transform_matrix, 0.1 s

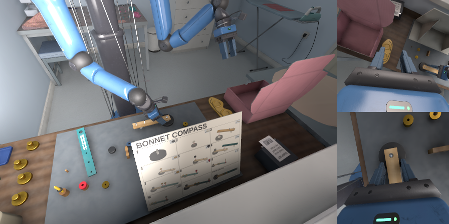R 410 61 45, 10 49 -87, 98 -21 0, 44. L 444 408 345, 61 0 -79, 0 -100 0, 45. Base. Camera 855 -206 689, -54 38 -75, 53 85 4
right matrix: 0.185 0.977 0.101 0.410 0.848 -0.211 0.486 0.061 0.496 -0.004 -0.868 0.045; gripper: 0.044
left matrix: 0.790 0.000 0.614 0.444 0.001 -1.000 -0.001 0.408 0.614 0.002 -0.790 0.345; gripper: 0.045
base: 0.000 0.000 0.000

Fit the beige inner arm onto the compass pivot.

right matrix: 0.184 0.978 0.100 0.410 0.848 -0.210 0.487 0.061 0.497 -0.005 -0.868 0.047
left matrix: 0.790 0.000 0.614 0.444 0.001 -1.000 -0.001 0.408 0.614 0.002 -0.790 0.346
